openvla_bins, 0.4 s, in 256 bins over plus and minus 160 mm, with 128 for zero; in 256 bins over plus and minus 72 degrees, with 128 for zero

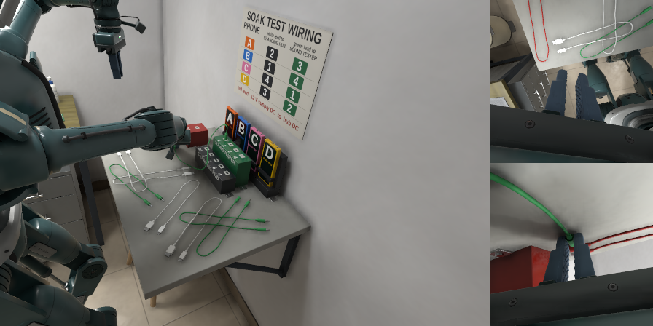R -283 -70 1110, -26 26 93, -96 2 -27, 9. L -391 -275 850, -7 83 56, 9 56 -82, 13. Base. Camera 606, 14 -82 -55

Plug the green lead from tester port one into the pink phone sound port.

138 105 98 128 121 122 0 128 128 128 128 128 128 30 128 128 128
